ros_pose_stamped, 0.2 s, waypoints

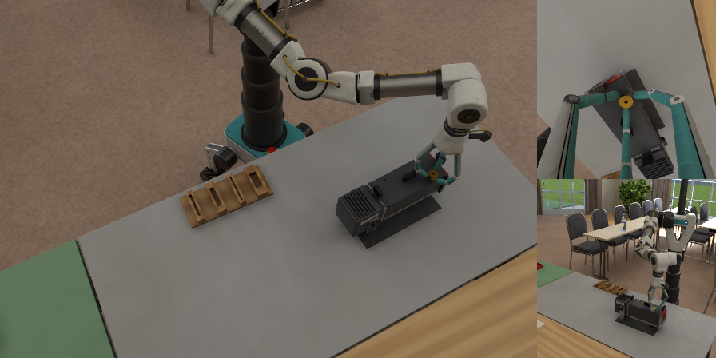R 730 -102 145, 0 0 -100, 20 -98 0, 32, tips 0 -22 199, 19 11 199, -19 11 199. Base. Camera 893 -907 1291, -36 38 -85, 75 66 -3
pose: {position: {x: 0.7303, y: -0.1016, z: 0.1450}, orientation: {x: 0.995, y: 0.099, z: 0.000, w: 0.002}}
gripper: {position: 0.0315}
thumb: {thumb_x: 0.0000, thumb_y: -0.0223, thumb_z: 0.1992}
index: {index_x: 0.0190, index_y: 0.0111, index_z: 0.1987}
middle: {middle_x: -0.0193, middle_y: 0.0110, middle_z: 0.1992}
base: {forward: 0.0000, left: 0.0000, turn_left: 0.000}

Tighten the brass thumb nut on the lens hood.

pose: {position: {x: 0.7297, y: -0.1011, z: 0.1447}, orientation: {x: 0.921, y: 0.390, z: 0.000, w: -0.004}}
gripper: {position: 0.0332}
thumb: {thumb_x: 0.0000, thumb_y: -0.0224, thumb_z: 0.1992}
index: {index_x: 0.0197, index_y: 0.0119, index_z: 0.1987}
middle: {middle_x: -0.0199, middle_y: 0.0116, middle_z: 0.1992}
base: {forward: -0.0001, left: -0.0001, turn_left: 0.000}
